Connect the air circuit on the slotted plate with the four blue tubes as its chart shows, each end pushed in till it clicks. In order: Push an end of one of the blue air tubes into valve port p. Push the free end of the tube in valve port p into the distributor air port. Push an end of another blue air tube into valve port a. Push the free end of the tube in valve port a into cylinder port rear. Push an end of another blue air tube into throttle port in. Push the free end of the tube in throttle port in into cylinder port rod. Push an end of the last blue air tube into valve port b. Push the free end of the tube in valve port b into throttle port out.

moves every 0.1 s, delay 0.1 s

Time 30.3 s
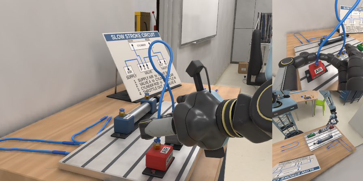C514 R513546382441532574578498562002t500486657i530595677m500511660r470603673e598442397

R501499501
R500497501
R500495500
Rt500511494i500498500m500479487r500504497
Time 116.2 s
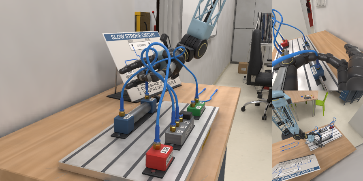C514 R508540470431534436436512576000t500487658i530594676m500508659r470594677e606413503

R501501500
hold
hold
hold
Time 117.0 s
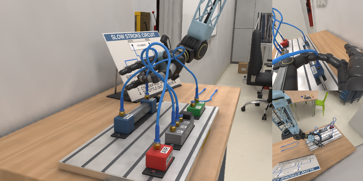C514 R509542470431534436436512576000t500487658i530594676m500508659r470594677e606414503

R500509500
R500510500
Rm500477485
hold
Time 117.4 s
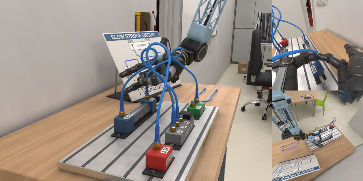C514 R509543470431534436436512576000t500487657i530594676m500508659r470594677e605416504

R501503500
R500501500
R500499500
R500497500
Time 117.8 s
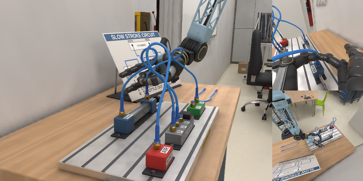C514 R509543470431534436436512576000t500487657i530594676m500508659r470594677e605415504

hold
hold
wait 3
Rt500513492i500503499m500480487r500503498
R500500500t500505496i500515492m500491494r500515492
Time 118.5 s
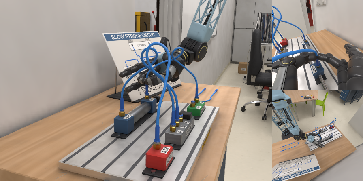C514 R509543470431534436436512576000t500487658i530594676m500508659r470594677e605415504

Rt500496499i500517491m500505499r500517491
Rt500492501i500520488m500510501r500521487
Rt500493501i500516489m500510501r500515489
R502499502t500494501i500511491r500510492
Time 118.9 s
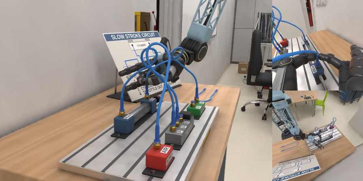C514 R509543470430534436436512576006t500484657i530612667m500513659r470612667e605415504

R507499506t500496500i500507494m500502500r500505495
R512499512t500499500i500504496r500505496e503495503
R517498521t500501500m500499500e504495508
R521498530r500503497e505494515
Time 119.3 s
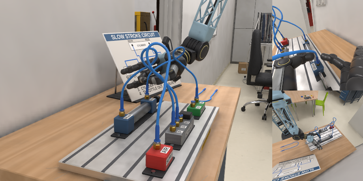C514 R511543472430534437436512576017t500478658i530622660m500519660r470619662e606414505

R524500544501499500500i500505496r500505496e506495521
R524501553503499499500t500498500m500502500e508494524
R525502556508498497500t500495500i500503497m500506500e510489519
R526500554513497495500t500494500m500506500e512481509
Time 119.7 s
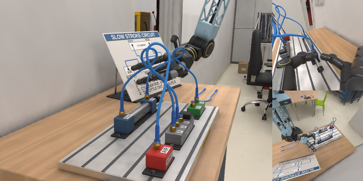C514 R521543489431536437436510576016t500479658i530624657m500518660r470622659e608411512

R529499550518496493500
R529497546521495492500
R531496543523495490500
R532495542523495489500
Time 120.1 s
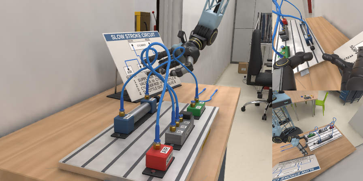C514 R533543510438555444433498574027t500474658i530625657m500524660r470624658e614401513

R533495541522495488500
R533495542521495488500
R533496542521495487500
R534497542520495487500e506487474
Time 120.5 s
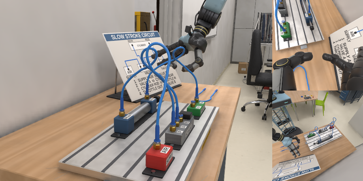C514 R547541528451578461427487567027t500473658i530625657m500524660r470624658e620390507

R535498541520495486500e503492473
R535499541519496485500e500496472
R535500541519496485500
R536504541518496485500
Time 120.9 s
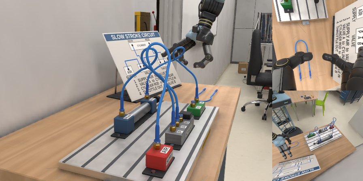C514 R562541547469593482420484558027t500473658i530625657m500524660r470624658e622386498

R536512541516496486500
R533522539512497489500
R525537531508499492500e480528508
R517546521505500495500
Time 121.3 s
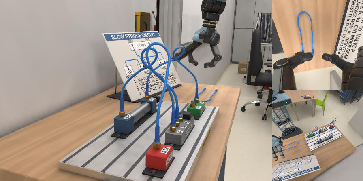C514 R577545564486599501415488551027t500473658i530625657m500524660r470624658e618391492

R508545510
R503537503
R501526500
R500516500
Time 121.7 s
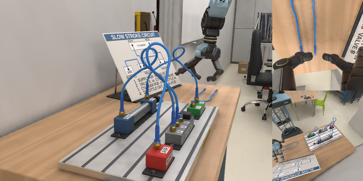C514 R582563570491599505414490550027t500473658i530625657m500524660r470624658e610403498

R500507500
hold
hold
R500500500
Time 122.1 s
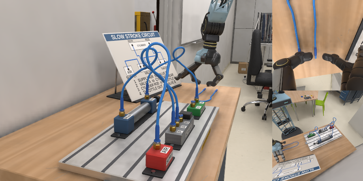C514 R582568570491599505414489550027t500473658i530625657m500524660r470624658e609406500

hold
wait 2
R500501499500499500500t500505500m500496500r500501499
R500503498500498500500t500506500m500495500
R500504498500498500500m500495500
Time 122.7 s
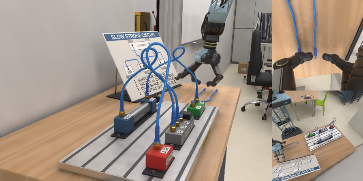C514 R582568569491599505414489550026t500474658i530625657m500524660r470624658e609406500

R500504498500497500500t500501499i500499501m500497499
R500505498500496500500t500504498i500494505m500492496r500499501
R500505498500496500500t500501500i500501500m500499500r500502498
R500505499t500501500i500501500m500497500r500501498
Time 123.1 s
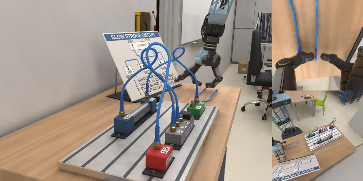C514 R582570568491599505412489546015t500479657i530623658m500518659r470623659e609407501

R500505499500499500500t500504499i500496504m500493498r500498501
R500506499500499500500t500500501i500501499m500502501r500504496
R500506499r500505496
R501505500t500498501r500505496
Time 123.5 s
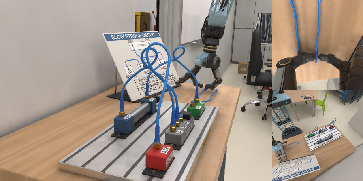C514 R582572568490599504411489543008t500482657i530621660m500513658r470618663e608408502

R501505500i500504496r500505496
R500505499
R500500500i500504496
Ri500505496
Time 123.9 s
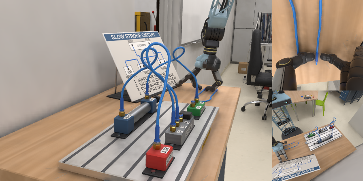C514 R582574568491599504410490543014t500480657i530622660m500518660r470623658e607410503

Rr500502498
Ri500503497
hold
hold
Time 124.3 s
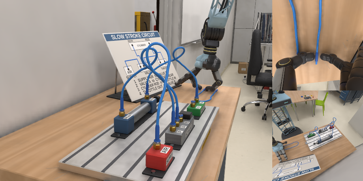C514 R582574568490599504410490543015t500480658i530625656m500518660r470623659e608409502

Rr500503497
R500501499
R500502499t500501500m500499500r500502498
Rt500505500m500495500
hold
Rm500495500
Rt500503501m500495500
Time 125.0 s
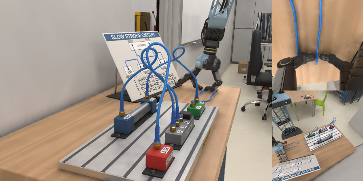C514 R582574568491599504410490543008t500483657i530625656m500514660r470622660e607410502

Rt500503501m500495500
Rt500500501m500495500
Rt500501499i500497502m500496497r500502498
Ri500495504r500500499
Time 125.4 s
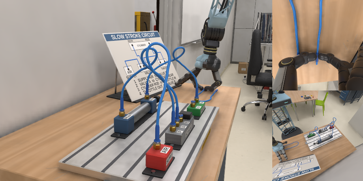C514 R582574568491599504410490543002t500486658i530625656m500511661r470622660e608410502

R500498500t500503499i500494505m500495497r500499500
R500495500i500497503
R500490500t500503499i500496503m500495498
R500487500t500504498i500496503m500494497r500504497
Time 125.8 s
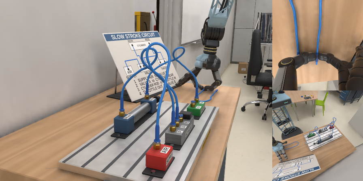C514 R582573568490599504410489543001t500486657i530620661m500510660r470616664e608409502

R500485500
R500485501i500497503m500492496r500503498
R500490501
R500496500t500505497i500496503m500491495r500499501
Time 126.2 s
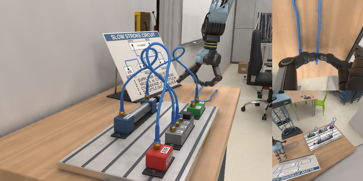C514 R582567568490599505410489543001t500486657i530616664m500510660r470619662e610405500

Rt500506497i500498501m500490495r500499501
hold
Rt500507496i500497502m500488493r500498501
hold
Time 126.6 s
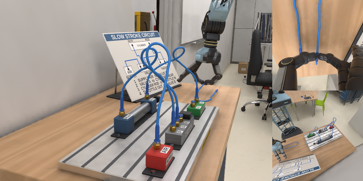C514 R582566568490599504410489543001t500486658i530613666m500510660r470618663e610405499

Rt500509495i500496503m500487492r500499501
Ri500497502m500486492r500494504
R500499499
R502493497t500510494i500498501m500484490r500497502
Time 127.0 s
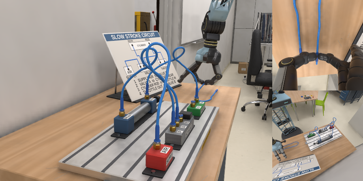C514 R582566568490599504410489543001t500486658i530609669m500510661r470615665e610405499

R505486493i500497501r500496502
R509478489i500497502m500483489r500496503
R511471486499500500500
R513464482496499500500t500511493i500497502m500482488r500495503e522467490
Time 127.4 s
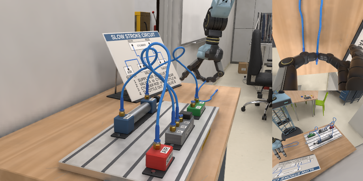C514 R584561565490599505410489543001t500486658i530606671m500510661r470608669e612400496

R516459479494499500500t500512493m500481488r500498501
R518453477491499501500
R518449473487498501500t500513492i500497501m500480486r500498501
R517449470484497502500
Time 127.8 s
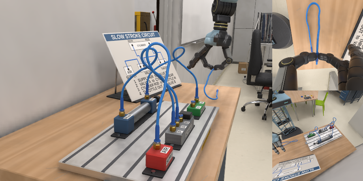C514 R590544556489599497410491543000t500486658i530603672m500510661r470605672e624384492

R515453467482497503500t500513491i500497501m500478485r500497502
R509460461481497504500t500514491i500497501r500496502e533471512
R504467454480497504500i500497502m500477484
R498475449480498505500
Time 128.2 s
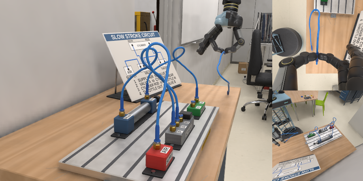C514 R596525542484595474409496540000t500486658i530599674m500510661r470602673e639369493

R493483445481499506500t500515490i500497501m500476483r500497501
R489489443481500507500
R488491443481501508500i500498501r500496501
R488492443482501509500
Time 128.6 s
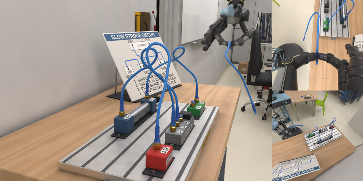C514 R594516519477584451408498539000t500486658i530595676m500510661r470597675e645364495

R488492442483502509500
R487493441483504510500
R488494442483505510500
R488495443483506510500
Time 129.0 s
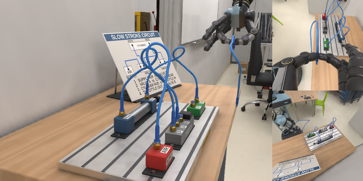C514 R588513494466567434410496543000t500486658i530595676m500510661r470595676e645365496

R488496442484507511500
R488499441484509512500
R488502442485510512500e471524489
R485506444485511512500e464531484
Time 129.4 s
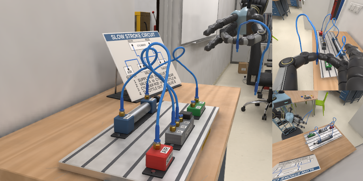C514 R583510469451545425415494552000t500486658i530595676m500510661r470595676e639369494

R481509446486512512500e460538481
R475512450487514512500e458544480
R470513454487514512500e459549478
R463514457489514512500e462550477
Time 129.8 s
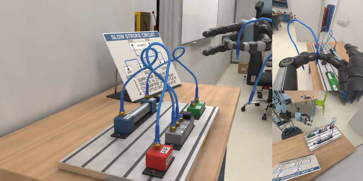C514 R574513447433521428426492567000t500486658i530595676m500510661r470595676e625383487

R456515460490514511500e467549477
R451517465492512509500e472546479
R449520469494510507500e476544481
R452526476495508505500e478544486
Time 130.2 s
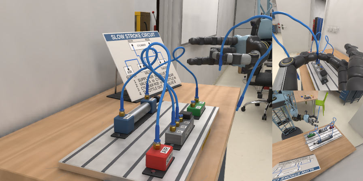C514 R556518430420501440440492580000t500486658i530595676m500510661r470595676e611402477

R460533484497506503500e479547491
R471538495498504502500e481544495
R480537502e485538497
R486531506
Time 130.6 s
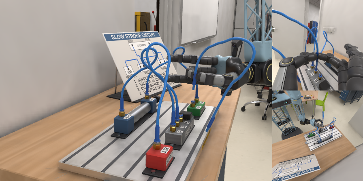C514 R539531423416494447447493584000t500486658i530595676m500510661r470595676e603420473

R488523506
R490514505
R493508503
hold
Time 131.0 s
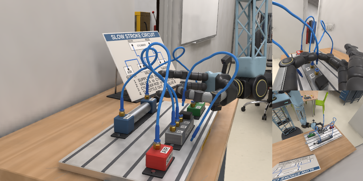C514 R534541425415493447448493585000t500486658i530595676m500510661r470595676e599431474

hold
hold
hold
hold
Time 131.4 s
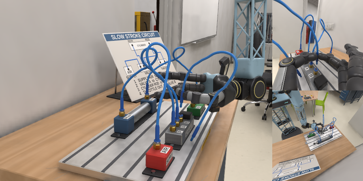C514 R533542425415493447448493585000t500486658i530595676m500510661r470595676e599432474

R499503501499500496500
R498506501498500493500
R498507501498500493500
R499507501499500495500
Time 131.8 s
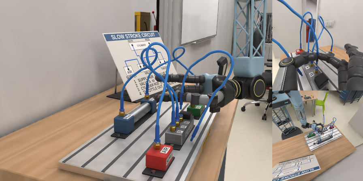C514 R533544426415498447447498585000t500486658i530595676m500510661r470595676e599431475

R500506501
R500506501
R500505501
R500505500
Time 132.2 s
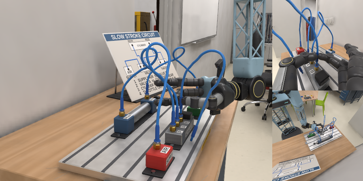C514 R532546426415500447447500585000t500486658i530595676m500510661r470595676e599431476

R500505500
R500504500
hold
hold
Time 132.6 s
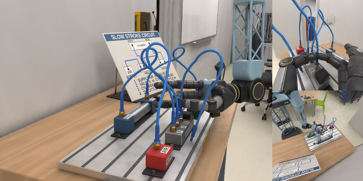C514 R532548426415500447447500585000t500486658i530595676m500510661r470595676e598433476

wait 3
R500504501
R500507501
R500509500
R500509500
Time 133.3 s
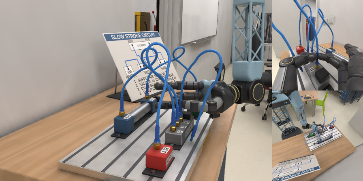C514 R532549426415500447447500585000t500486658i530595676m500510661r470595676e598435476

R501510501
R500510501
R500508501
Re499505497
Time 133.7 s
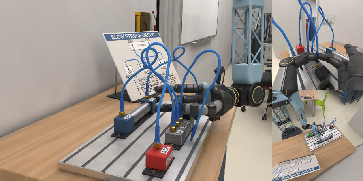C514 R532551426415499447447500585000t500487658i530595676m500510661r470595676e597437476

R500505501
R500503501
R500501501
R500500501
